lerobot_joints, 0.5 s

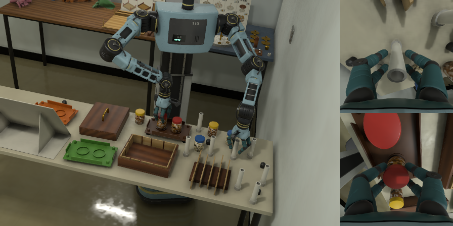R joints 77 41 -115 117 63 -66 118, 341 -126 86, 0 0 -100, 84 -55 0, 35, tips 19 -26 131, 19 25 131, -19 24 130, -19 -25 131. L joints 56 25 -68 52 -118 76 -113, 566 227 60, -1 0 -100, -74 -67 1, 34, tips 18 25 131, 19 -25 131, -19 -25 131, -19 25 131. Torso joints 799. Base. Camera 1971 -401 1247, -81 16 -56, 13 99 9
{"right_j1.pos": 76.5, "right_j2.pos": 40.5, "right_j3.pos": -115.0, "right_j4.pos": 116.9, "right_j5.pos": 63.3, "right_j6.pos": -66.0, "right_j7.pos": 117.8, "right_grip.pos": 31, "right_thumb_x.pos": 18.6, "right_thumb_y.pos": -25.9, "right_thumb_z.pos": 131.0, "right_index_x.pos": 18.6, "right_index_y.pos": 25.3, "right_index_z.pos": 130.5, "right_middle_x.pos": -18.6, "right_middle_y.pos": 24.4, "right_middle_z.pos": 130.3, "right_ring_x.pos": -18.6, "right_ring_y.pos": -24.9, "right_ring_z.pos": 130.9, "left_j1.pos": 55.6, "left_j2.pos": 24.6, "left_j3.pos": -67.8, "left_j4.pos": 51.8, "left_j5.pos": -118.4, "left_j6.pos": 76.4, "left_j7.pos": -113.1, "left_grip.pos": 31, "left_thumb_x.pos": 18.4, "left_thumb_y.pos": 25.3, "left_thumb_z.pos": 131.2, "left_index_x.pos": 18.6, "left_index_y.pos": -25.0, "left_index_z.pos": 131.4, "left_middle_x.pos": -18.6, "left_middle_y.pos": -25.1, "left_middle_z.pos": 131.3, "left_ring_x.pos": -18.6, "left_ring_y.pos": 25.0, "left_ring_z.pos": 131.0, "t1.pos": 799.1, "forward.pos": 0.0, "left.pos": 0.0, "turn_left.pos": 0.0}

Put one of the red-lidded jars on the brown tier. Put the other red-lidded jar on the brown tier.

{"right_j1.pos": 75.3, "right_j2.pos": 39.9, "right_j3.pos": -115.4, "right_j4.pos": 115.4, "right_j5.pos": 62.2, "right_j6.pos": -65.0, "right_j7.pos": 117.6, "right_grip.pos": 38, "right_thumb_x.pos": 18.8, "right_thumb_y.pos": -30.3, "right_thumb_z.pos": 130.9, "right_index_x.pos": 18.6, "right_index_y.pos": 30.2, "right_index_z.pos": 130.7, "right_middle_x.pos": -18.6, "right_middle_y.pos": 29.4, "right_middle_z.pos": 130.4, "right_ring_x.pos": -18.6, "right_ring_y.pos": -29.5, "right_ring_z.pos": 130.9, "left_j1.pos": 54.5, "left_j2.pos": 22.0, "left_j3.pos": -68.4, "left_j4.pos": 46.4, "left_j5.pos": -118.8, "left_j6.pos": 72.6, "left_j7.pos": -115.2, "left_grip.pos": 14, "left_thumb_x.pos": 18.4, "left_thumb_y.pos": 14.2, "left_thumb_z.pos": 131.1, "left_index_x.pos": 18.6, "left_index_y.pos": -14.3, "left_index_z.pos": 131.3, "left_middle_x.pos": -18.6, "left_middle_y.pos": -14.4, "left_middle_z.pos": 131.3, "left_ring_x.pos": -18.6, "left_ring_y.pos": 14.4, "left_ring_z.pos": 131.0, "t1.pos": 799.1, "forward.pos": 0.0, "left.pos": 0.0, "turn_left.pos": 0.0}
